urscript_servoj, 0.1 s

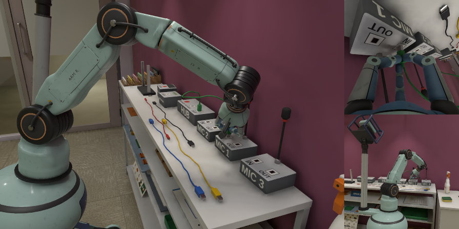R joints 28 27 84 50 71 -150, 543 -105 86, 28 59 -76, -26 81 53, 10, tips 0 -9 141, 11 5 143, -18 3 145. Torso joints 156. Base. Camera 113 -781 424, 29 89 -35, 95 -31 0
servoj([0.4892, 0.4639, 1.4674, 0.8654, 1.2316, -2.6189])
rq_move(238)
set_thumb([0.000, -0.009, 0.141])
set_index([0.011, 0.005, 0.143])
set_middle([-0.018, 0.003, 0.145])
set_torso([0.156])
set_base([0.000, 0.000, 0.0000])

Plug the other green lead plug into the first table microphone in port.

servoj([0.4869, 0.4568, 1.4651, 0.8582, 1.2365, -2.6074])
rq_move(254)
set_thumb([0.000, -0.009, 0.142])
set_index([0.001, 0.000, 0.138])
set_middle([-0.001, 0.001, 0.138])
set_base([0.000, 0.000, 0.0001])
